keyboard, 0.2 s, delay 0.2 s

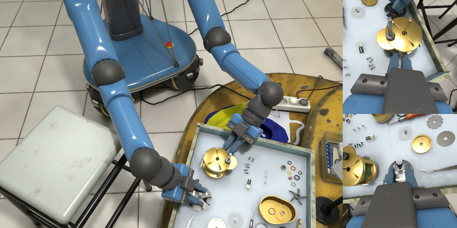R 80 775 264, 64 76 -10, -30 13 -95, 26. L 174 771 401, -51 71 -49, -70 0 72, 12. Camera 989, 0 81 58, 100 0 0

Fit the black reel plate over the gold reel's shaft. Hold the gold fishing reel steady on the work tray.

R> d6 r36 w11 k2 x26 L> x12
